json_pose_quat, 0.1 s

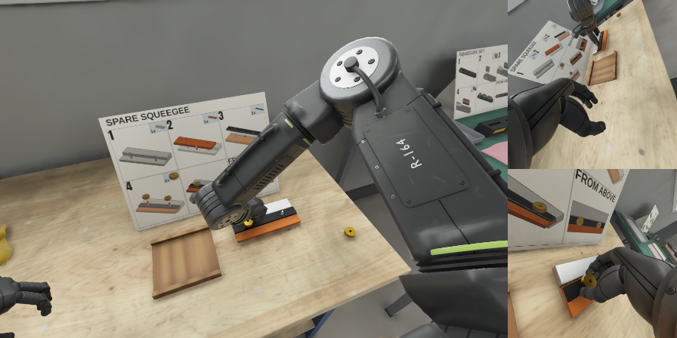R 457 -130 919, 0 0 -100, 55 -84 0, 22, tips 13 21 105, 20 56 105, 5 57 106, -9 36 47, -18 35 42. L 342 270 1011, 0 0 -100, -57 82 0, 34, tips 12 -16 104, 20 -62 105, 5 -62 105, -8 -34 56, -18 -33 50. Base. Head -20 43. Camera 131 -27 1423, 69 -25 -68, -34 -94 0
{"right": {"position": [0.457, -0.130, 0.919], "rotation": [0.000, -0.959, -0.285, 0.000], "gripper": 0.022, "thumb": [0.013, 0.021, 0.105], "index": [0.020, 0.056, 0.105], "middle": [0.005, 0.057, 0.106], "ring": [-0.009, 0.036, 0.047], "little": [-0.018, 0.035, 0.042]}, "left": {"position": [0.342, 0.270, 1.011], "rotation": [0.000, -0.300, 0.954, 0.000], "gripper": 0.034, "thumb": [0.012, -0.016, 0.104], "index": [0.020, -0.062, 0.105], "middle": [0.005, -0.062, 0.105], "ring": [-0.008, -0.034, 0.056], "little": [-0.018, -0.033, 0.050]}, "base": [0.000, 0.000, 0.000], "head": [-0.352, 0.750]}

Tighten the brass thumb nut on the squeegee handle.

{"right": {"position": [0.457, -0.131, 0.925], "rotation": [0.000, -0.918, -0.397, 0.001], "gripper": 0.025, "thumb": [0.013, 0.020, 0.105], "index": [0.020, 0.058, 0.105], "middle": [0.005, 0.059, 0.106]}, "left": {"position": [0.342, 0.271, 1.011], "rotation": [0.001, -0.300, 0.954, 0.000], "thumb": [0.013, -0.016, 0.104], "ring": [-0.008, -0.034, 0.055], "little": [-0.018, -0.033, 0.049]}}
